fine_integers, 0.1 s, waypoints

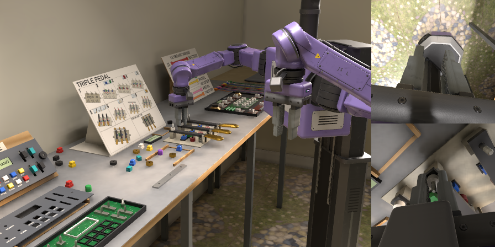R 404 -374 51, 0 -1 -100, -92 -38 0, 16. L 308 441 265, 0 0 -100, 61 -79 0, 27. Base. Camera 736 1379 597, -19 -94 -30, -98 20 0
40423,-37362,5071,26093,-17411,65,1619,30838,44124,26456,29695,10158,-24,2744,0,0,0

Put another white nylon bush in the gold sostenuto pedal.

40427,-37360,5060,26159,-17454,-1,2619,30791,44195,26515,29786,10001,46,2745,-1,0,2
